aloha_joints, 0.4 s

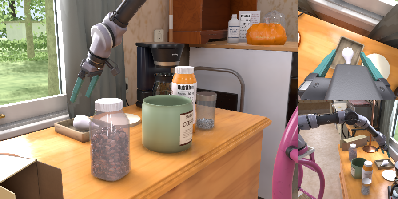R joints 37 81 3 53 -3 22 -15, 928 -580 137, 41 -22 -88, -48 -88 0, 80. Camera 771 540 383, -8 -97 -23, -100 8 0
[0.641, 1.406, 0.057, 0.925, -0.056, 0.378, -0.269, 0.99]

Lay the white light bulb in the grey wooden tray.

done
